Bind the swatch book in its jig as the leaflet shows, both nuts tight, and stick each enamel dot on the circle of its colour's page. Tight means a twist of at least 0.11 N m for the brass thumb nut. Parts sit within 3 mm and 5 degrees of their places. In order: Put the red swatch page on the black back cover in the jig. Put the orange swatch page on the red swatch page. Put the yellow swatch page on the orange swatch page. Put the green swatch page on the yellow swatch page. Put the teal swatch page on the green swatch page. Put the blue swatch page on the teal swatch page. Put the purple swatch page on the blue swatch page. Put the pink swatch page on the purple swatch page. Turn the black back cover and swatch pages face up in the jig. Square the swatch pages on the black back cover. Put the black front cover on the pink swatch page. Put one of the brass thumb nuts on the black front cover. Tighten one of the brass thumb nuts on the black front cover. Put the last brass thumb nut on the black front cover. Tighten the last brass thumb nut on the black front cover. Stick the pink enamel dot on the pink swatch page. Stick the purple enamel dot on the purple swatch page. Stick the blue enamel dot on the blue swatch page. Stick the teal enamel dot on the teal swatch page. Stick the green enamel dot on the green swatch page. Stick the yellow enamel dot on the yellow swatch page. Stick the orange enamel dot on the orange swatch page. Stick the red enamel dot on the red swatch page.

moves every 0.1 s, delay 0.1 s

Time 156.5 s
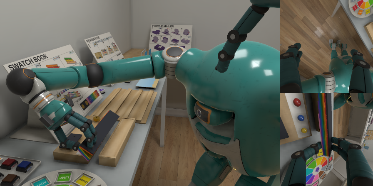C521 R464589381565575488574434486018t500483644i512518646m488518646e454561455 L545523327501600500443500582126t500575645i512426647m488426647e607500304

R506495499504500517500
R506495498504500518500
R505496498504500518500e499482499
R506496498504500518500
R506496498504500518500
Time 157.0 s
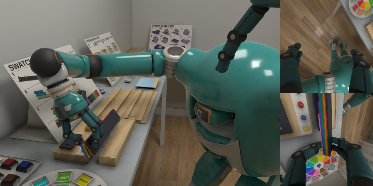C521 R467587380536593493592464483018t500483644i512518646m488518646e453553456 L545523327501600500443500582126t500575645i512426647m488426647e607500304

R506497498504500518500
R507498498505501518500
R507498498505501518500e503478488
R507498498504500518500e504474488
R507498498504500518500e505472487
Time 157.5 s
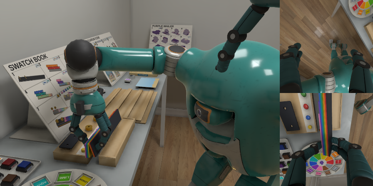C521 R469586379501600500598499481018t500483644i512518646m488518646e454544452 L545522327500600500443500582126t500575645i512426647m488426647e607500304

R507500498504500518500e505477484
R507499498504500518500e508475483
R508500498504500518500e511471480
R508500497504500518500e514471476
R508501497504500518500e516472475
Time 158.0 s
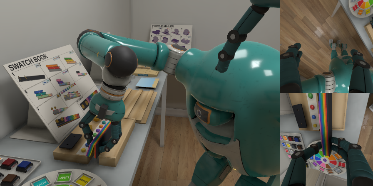C521 R473586379466594506592534483018t500483644i512518646m488518646e458529443 L545523327501600500443500582126t500575645i512426647m488426647e606500304

R508502498505500518500e518476472
R508502498505500518500e521478470
R508502497504500518500e526476468
R508503497504501518500e530476467
R508503498504501518500e532482466
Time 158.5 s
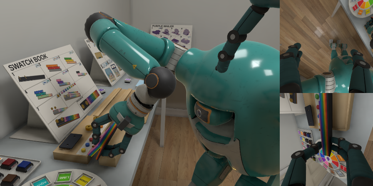C521 R476587378436576512574565486018t500483644i512518646m488518646e470516428 L545523327501600500443500582126t500575645i512426647m488426647e607500304

R507503498504500516500e526494470
R504501499502500510500
R501500500501500503500
hold
hold
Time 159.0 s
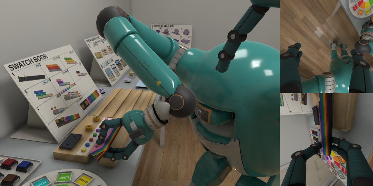C521 R478588377422561514560579488018t500483644i512518646m488518646e481511416 L545523327501600500443500582126t500575645i512426647m488426647e607500304

hold
hold
hold
hold
hold
hold
hold
hold
hold
hold
hold
hold
hold
hold
hold
hold
hold
hold
hold
Rm500476489
hold
hold
hold
Ri500477490
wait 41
Rt500526488
hold
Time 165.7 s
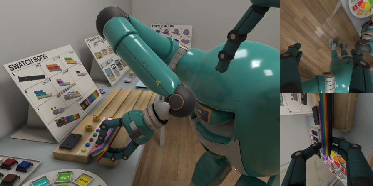C521 R478588377423562514561579489018t500483644i512518646m488518646e481512416 L545523327501600500443500582126t500575645i512426647m488426647e607500304

hold
Rt500526487
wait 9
R500503500502500506500e513498488
R499506499504501513500e524498477
R498507499504501515500e525504474
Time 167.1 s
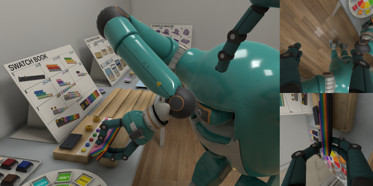C521 R478588377420559515558581489018t500483644i512518646m488518646e483511414 L545523327501600500443500582126t500575645i512426647m488426647e607500304

R498507500504501515500e526505475
R498507500504501515500e528507475
R499507499504501513500e524511478
R499506499502501507500
R499506501501500503500
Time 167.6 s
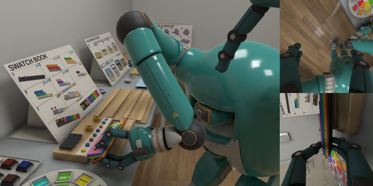C521 R476592377408533520533594494018t500483644i512518646m488518646e497515401 L545523327501600500443500582126t500575645i512426647m488426647e607500304

R499506501
R500505500
hold
hold
hold
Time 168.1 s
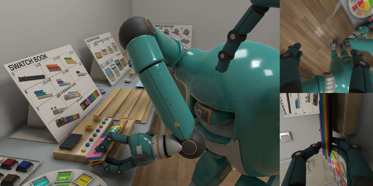C521 R476594377407530520530595495018t500483644i512518646m488518646e498517399 L545523327501600500443500582126t500575645i512426647m488426647e607500304

hold
R500500500
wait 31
R500501500501500499500
R500502500502500499500
R500502500
Rt500520491i500482493m500482493
R500501500t500507498i500494498m500494498
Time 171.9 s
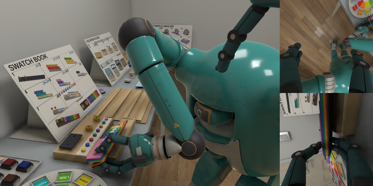C521 R476595377407531520531595496018t500483644i512518646m488518646e498518399 L545523327501600500443500582126t500575645i512426647m488426647e607500304

Rt500499500i500501500m500501500
Rt500498500i500502500m500502500
Rt500498500i500502500m500502500
R499500500
Rt500497500i500502500m500502500
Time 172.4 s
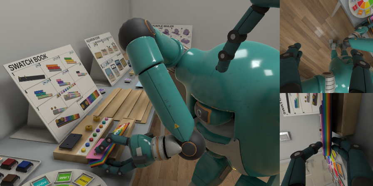C521 R476595377407531520531595496024t500480645i512522647m488521646e498518399 L545523327501600500443500582126t500575645i512426647m488426647e607500304

Rt500498500
hold
Ri500501499
Rt500497500i500503499m500503500
R499500500t500496500
